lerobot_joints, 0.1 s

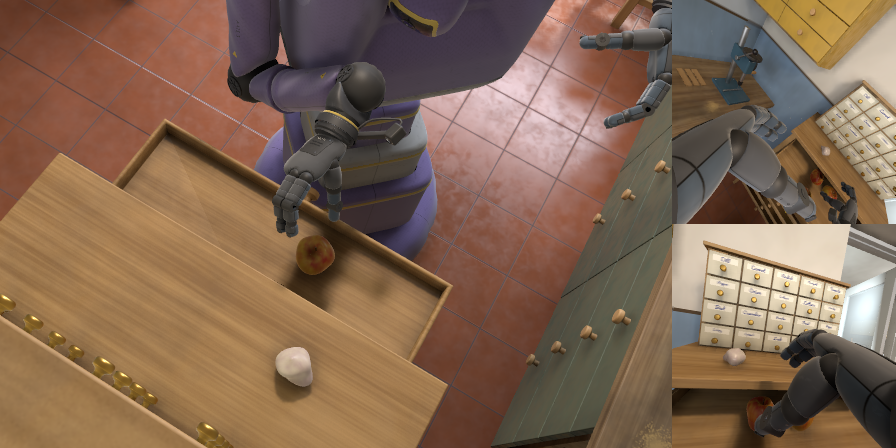R joints 10 7 -27 136 -60 -93 75, 437 -268 178, 72 -21 -66, 23 -83 52, 75, tips 17 -5 105, 26 86 106, 7 86 106. L joints 62 41 -26 133 71 -79 118, 412 100 378, 3 -95 -32, -94 -13 32, 83, tips 17 11 104, 26 -92 107, 7 -92 107. Torso joints 450. Camera 767 -397 1074, -33 17 -93, 25 96 9
{"right_j1.pos": 9.6, "right_j2.pos": 7.3, "right_j3.pos": -26.9, "right_j4.pos": 136.2, "right_j5.pos": -59.9, "right_j6.pos": -92.9, "right_j7.pos": 75.3, "right_grip.pos": 91, "right_thumb_x.pos": 16.6, "right_thumb_y.pos": -5.4, "right_thumb_z.pos": 105.2, "right_index_x.pos": 26.3, "right_index_y.pos": 85.5, "right_index_z.pos": 106.4, "right_middle_x.pos": 7.2, "right_middle_y.pos": 85.5, "right_middle_z.pos": 106.4, "left_j1.pos": 61.7, "left_j2.pos": 41.4, "left_j3.pos": -26.3, "left_j4.pos": 133.5, "left_j5.pos": 70.6, "left_j6.pos": -78.8, "left_j7.pos": 117.9, "left_grip.pos": 100, "left_thumb_x.pos": 16.7, "left_thumb_y.pos": 10.8, "left_thumb_z.pos": 104.2, "left_index_x.pos": 26.3, "left_index_y.pos": -91.7, "left_index_z.pos": 106.6, "left_middle_x.pos": 7.2, "left_middle_y.pos": -91.7, "left_middle_z.pos": 106.6, "t1.pos": 450.1}

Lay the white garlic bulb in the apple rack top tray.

{"right_j1.pos": 19.3, "right_j2.pos": 2.2, "right_j3.pos": -19.7, "right_j4.pos": 130.5, "right_j5.pos": -53.3, "right_j6.pos": -98.9, "right_j7.pos": 71.3, "right_grip.pos": 91, "right_thumb_x.pos": 16.7, "right_thumb_y.pos": -5.3, "right_thumb_z.pos": 105.2, "right_index_x.pos": 26.3, "right_index_y.pos": 85.7, "right_index_z.pos": 106.1, "right_middle_x.pos": 7.2, "right_middle_y.pos": 85.7, "right_middle_z.pos": 106.1, "left_j1.pos": 61.7, "left_j2.pos": 41.4, "left_j3.pos": -26.3, "left_j4.pos": 133.5, "left_j5.pos": 70.6, "left_j6.pos": -78.7, "left_j7.pos": 118.0, "left_grip.pos": 100, "left_thumb_x.pos": 16.7, "left_thumb_y.pos": 10.8, "left_thumb_z.pos": 104.2, "left_index_x.pos": 26.3, "left_index_y.pos": -91.7, "left_index_z.pos": 106.6, "left_middle_x.pos": 7.2, "left_middle_y.pos": -91.7, "left_middle_z.pos": 106.6, "t1.pos": 449.9}
